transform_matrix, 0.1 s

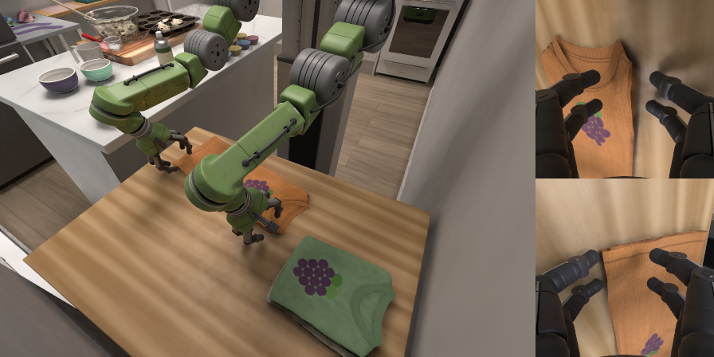R 407 -211 39, -42 7 -91, -90 13 42, 52, tips 18 -34 146, 18 34 146, -18 34 147, -18 -35 146. L 462 150 37, -42 7 -91, 89 -14 -42, 52, tips 19 34 146, 18 -34 146, -18 -34 146, -18 34 146. Base. Camera 759 373 578, -57 -39 -72, -55 83 -2
right matrix: -0.148 -0.896 -0.418 0.407 -0.989 0.132 0.067 -0.211 -0.005 0.423 -0.906 0.039; gripper: 0.052; thumb: 0.018 -0.034 0.146; index: 0.018 0.034 0.146; middle: -0.018 0.034 0.147; ring: -0.018 -0.035 0.146
left matrix: 0.156 0.894 -0.419 0.462 0.988 -0.140 0.067 0.150 0.001 -0.425 -0.905 0.037; gripper: 0.052; thumb: 0.019 0.034 0.146; index: 0.018 -0.034 0.146; middle: -0.018 -0.034 0.146; ring: -0.018 0.034 0.146
base: 0.000 0.000 0.000

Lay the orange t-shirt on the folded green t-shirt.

right matrix: -0.146 -0.897 -0.418 0.409 -0.989 0.130 0.067 -0.212 -0.006 0.423 -0.906 0.050; thumb: 0.018 -0.035 0.146; ring: -0.018 -0.034 0.146
left matrix: 0.155 0.894 -0.420 0.463 0.988 -0.140 0.067 0.150 0.002 -0.425 -0.905 0.048; thumb: 0.019 0.033 0.146; index: 0.018 -0.034 0.147; middle: -0.018 -0.034 0.147; ring: -0.018 0.034 0.147
